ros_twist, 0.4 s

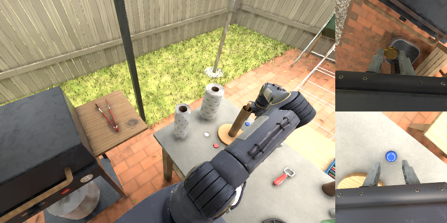R 203 -766 56, 0 0 -100, -77 -64 0, 44. L 384 419 375, 0 0 -100, 42 -91 0, 31. Base. Head -35 50. Camera 35 -46 783, 53 -37 -77, -57 -82 0

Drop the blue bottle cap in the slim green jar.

right_twist: {linear: {x: 0.003, y: -0.002, z: -0.064}, angular: {x: 0.00, y: 0.00, z: 0.00}}
right_gripper: {position: 0.044}
left_twist: {linear: {x: 0.000, y: 0.001, z: 0.000}, angular: {x: 0.00, y: 0.00, z: 0.00}}
left_gripper: {position: 0.029}
cmd_vel: {linear: {x: 0.000, y: 0.000}, angular: {z: 0.000}}
head: {pan: 0.00, tilt: 0.00}
